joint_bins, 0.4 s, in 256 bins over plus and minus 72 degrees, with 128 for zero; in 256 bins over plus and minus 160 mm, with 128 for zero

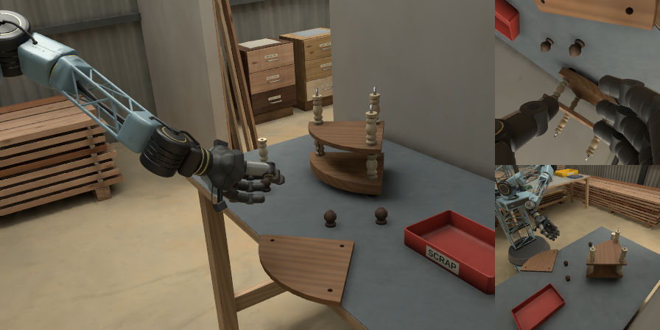R joints -41 67 -68 118 -34 -57 -50, 854 -100 166, 84 -4 -54, -27 84 -48, 43, tips 0 -34 176, 30 32 178, 0 32 178, -30 32 178. Torso joints 474. Base. Camera 237 -1013 684, 49 78 -39, 82 -56 -10

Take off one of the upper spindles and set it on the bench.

135 111 142 106 96 157 176 72 128 128 128 128 128 128 128 128 128 128 128 128 128 128 128 128
